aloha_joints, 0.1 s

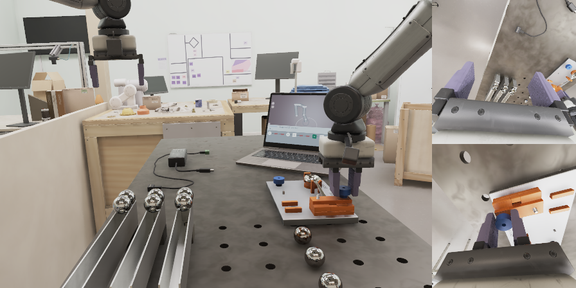R joints 13 68 -69 94 53 -43 -124, 269 -468 1015, 0 0 -100, 33 94 0, 25. L joints 74 7 -97 74 77 -77 69, 542 -34 1242, 0 0 -100, 0 -100 0, 94. Torso joints 742. Base. Camera -298 -71 1262, 95 -22 -22, -23 -97 -4
[1.298, 0.123, -1.700, 1.284, 1.351, -1.343, 1.205, 1.00, 0.226, 1.188, -1.197, 1.633, 0.918, -0.744, -2.161, 0.27, 0.742, 0.000, 0.000, 0.000]

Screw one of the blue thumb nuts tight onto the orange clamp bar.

[1.298, 0.123, -1.700, 1.284, 1.351, -1.343, 1.205, 1.00, 0.160, 1.177, -1.107, 1.632, 0.913, -0.770, -1.695, 0.16, 0.742, 0.000, 0.000, 0.000]
